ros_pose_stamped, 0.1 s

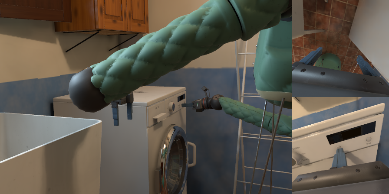R 636 -701 760, 99 -9 -14, -10 -99 -3, 0. L 712 -93 799, 0 0 -100, 0 -100 0, 110. Camera 81 1062 1091, 41 -90 -15, -91 -41 -3
right_pose: {position: {x: 0.6356, y: -0.7013, z: 0.7599}, orientation: {x: 0.754, y: -0.045, z: 0.655, w: 0.022}}
right_gripper: {position: 0.0000}
left_pose: {position: {x: 0.7122, y: -0.0935, z: 0.7992}, orientation: {x: -1.000, y: 0.000, z: 0.001, w: 0.001}}
left_gripper: {position: 0.1100}

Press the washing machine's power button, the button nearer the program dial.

right_pose: {position: {x: 0.6416, y: -0.7014, z: 0.7598}, orientation: {x: 0.754, y: -0.045, z: 0.655, w: 0.023}}
left_pose: {position: {x: 0.7121, y: -0.0935, z: 0.7993}, orientation: {x: -1.000, y: -0.001, z: 0.002, w: 0.001}}
